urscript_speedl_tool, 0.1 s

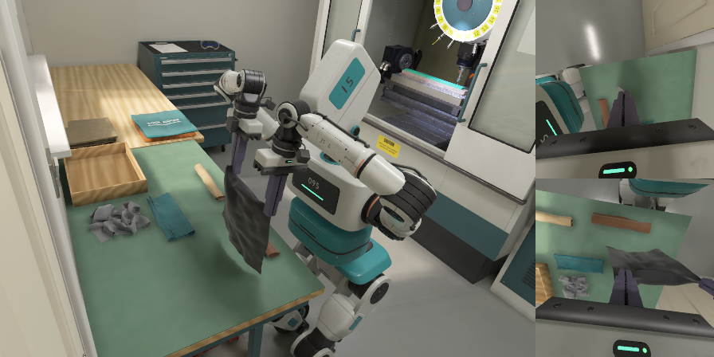R -50 533 935, -11 99 -7, 50 0 -86, 3. L 53 545 757, -12 99 -7, -86 -13 -50, 3. Base. Camera 837, 4 51 86, 100 -8 0

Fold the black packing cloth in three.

speedl(in_tool([0.101, -0.028, -0.038, 0.02, 0.14, -0.03]), a=5) # right
rq_move(245) # right
speedl(in_tool([-0.026, -0.108, -0.034, 0.15, -0.03, -0.01]), a=5) # left
rq_move(252) # left
set_base([0.000, 0.000, 0.00])
